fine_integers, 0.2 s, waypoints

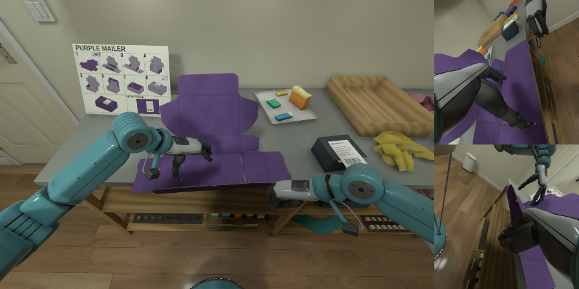R 359 -171 840, 0 15 -99, 35 92 14, 0, tips 12 42 122, 22 47 125, 4 51 126. L 462 76 893, 2 -2 -100, -52 85 -3, 96, tips 15 12 123, 21 -106 124, 4 -106 125. Base. Head 0 49. Camera 151 0 1347, 66 0 -75, 0 -100 0
35853,-17127,84001,-5597,-30603,-2285,0,1215,4162,12211,2248,4710,12456,446,5124,12553,46177,7558,89347,-8441,30114,-460,9600,1503,1212,12276,2119,-10596,12413,387,-10572,12542,0,0,0,-1,8490

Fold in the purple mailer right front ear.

35845,-21457,83690,-4929,-30293,-889,0,1306,4271,12190,2305,4966,12518,391,4987,12467,44783,7664,90347,-10770,29338,-441,9544,1488,1221,12271,2121,-10566,12424,393,-10561,12550,2,-8,0,2,8490
